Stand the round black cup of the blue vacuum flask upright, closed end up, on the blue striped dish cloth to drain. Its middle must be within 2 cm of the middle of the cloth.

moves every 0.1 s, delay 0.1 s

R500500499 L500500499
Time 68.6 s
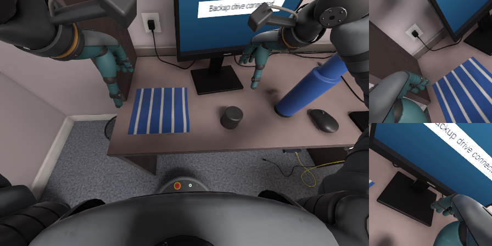C561 R552567328500600500495500600096t515488623i521606624m504606625r487607622l472604602e603551272 L465556303500600500504500400096t515512623i521394624m504394625r487393622l472396602e404532268

R498504494 L494498499
R495512486 L485494498e490498485
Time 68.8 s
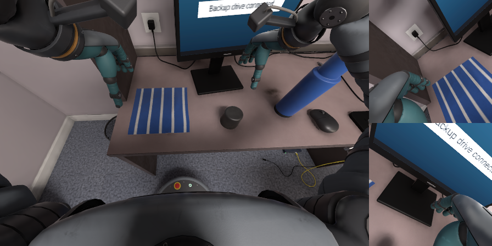C561 R551568327500600500495500600096t515488623i521606624m504606625r487607622l472604602e603551271 L464556303500600500504500400096t515512623i521394624m504394625r487393622l472396602e403532267

R492521476 L476491497e484499476
R490529468 L468488497
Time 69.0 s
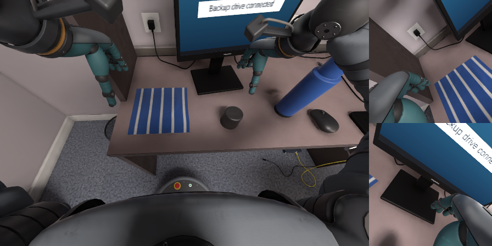C561 R550571324500600500496500600096t515488623i521606624m504606625r487607622l472604602e604552270 L461554303500600500504500400096t515512623i521394624m504394625r487393622l472396602e402532265

R490532469 L468488497
R492529477 L474490498
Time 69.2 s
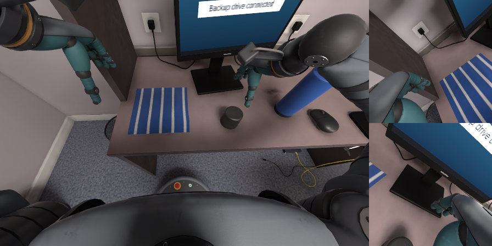C561 R548578317500600500495500600096t515488623i521606624m504606625r487607622l472604602e606553267 L453552302500600500504500400096t515512623i521394624m504394625r487393622l472396602e398533259

R495525485 L481493499
R497521490 L486494499
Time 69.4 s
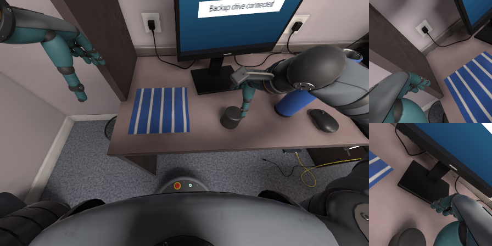C561 R547584312500600500496500600096t515488623i521606624m504606625r487607622l472604602e608555264 L448550302500600500504500400096t515512623i521394624m504394625r487393622l472396602e396534255

R498513494 L491496498
R500505497
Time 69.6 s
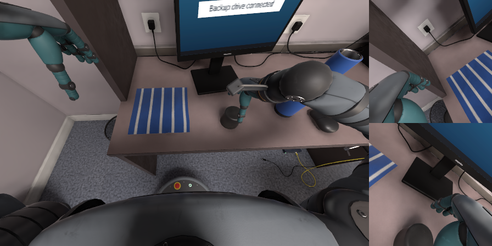C561 R546588311500600500495500600096t515488623i521606624m504606625r487607622l472604602e609556262 L445549302500600500504500400096t515512623i521394624m504394625r487393622l472396602e394535253

hold
hold
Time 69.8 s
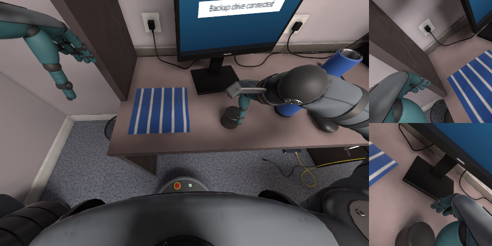C561 R546589310500600500496500600096t515488623i521606624m504606625r487607622l472604602e609557262 L445549302500600500504500400096t515512623i521394624m504394625r487393622l472396602e394535252

hold
L500500499
hold
R500499499
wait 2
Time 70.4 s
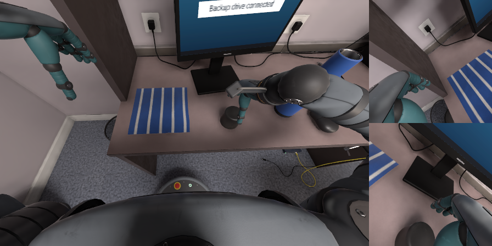C561 R546589310500600500496500600096t515488623i521606624m504606625r487607622l472604602e609557262 L445549302500600500504500400096t515512623i521394624m504394625r487393622l472396602e394535252

R500502499
R501515499t500506501i500494501m500494500r500494500l500496502
R502527499t500511501i500489501m500488500r500488500l500491504
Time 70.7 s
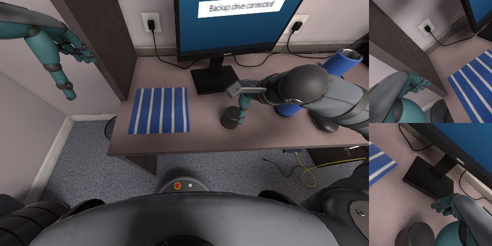C561 R546589310500600500495500600096t515488623i521606624m504606625r487607622l472604602e609557262 L445549302500600500504500400096t515512623i521394624m504394625r487393622l472396602e394535252

R502530499t500511501i500488501m500488500r500488500
R501526499t500512500i500488500m500488500r500488500
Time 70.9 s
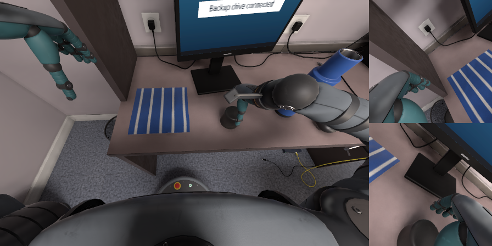C561 R547597311500600500495500600086t515496624i521597626m504598625r488598622l472598605e610559259 L445549302500600500504500400096t515512623i521394624m504394625r487393622l472396602e394535252

R500519499t500512500i500489500m500488500r500488500l501495503
R500513499t500512500i500489500m500488500r500488500l501491503
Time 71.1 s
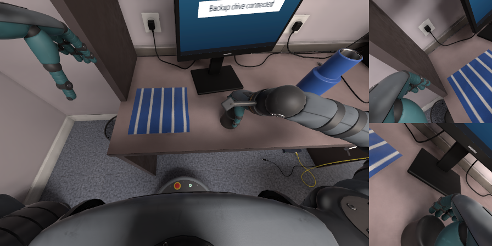C561 R547602310500600500495500600073t515502624i521590626m504591625r488591622l472596606e610560258 L445549302500600500504500400096t515512623i521394624m504394625r487393622l472396602e394535252

R500507499t500503500i500499500m500497500r500495500l501491503
Rt500508500i500499500m500501500l500494501
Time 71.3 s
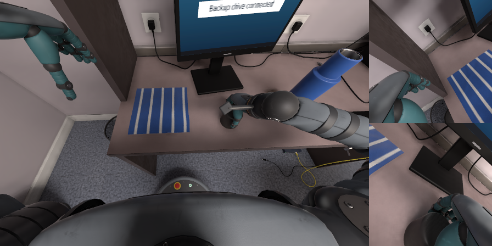C561 R547604311500600500495499600067t515504624i521586626m504587625r488584622l473590609e610561258 L445549302500600500504500400096t515512623i521394624m504394625r487393622l472396602e394535253

Rt501516500i500497500m500499500
Rt501520500i500493500m500496500
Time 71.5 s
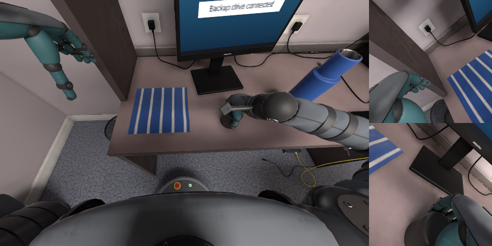C561 R547604311500600500495500600068t515505624i521587625m504589625r487584622l473586609e610561258 L445549302500600500504500400096t515512623i521394624m504394625r487393622l472396602e394535253

Rr500497500
Rt501519499i499491500m500493499l500498500
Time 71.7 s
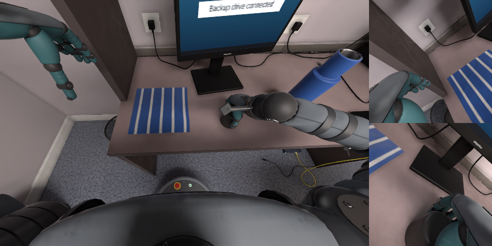C561 R547604311500600500495500600066t515507625i521587625m504589625r487584622l472585609e610561258 L445549302500600500504500400096t515512623i521394624m504394625r487393622l472396602e394535253

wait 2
R501501499
R501498499
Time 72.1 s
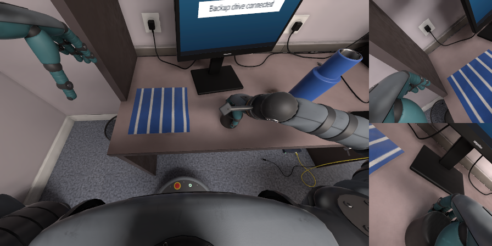C561 R547604311500600500495500600066t515507625i521586625m504589625r487584622l473584609e610561258 L445549302500600500504500400096t515512623i521394624m504394625r487393622l472396602e394535253

R500491499
R500484499 L500499499
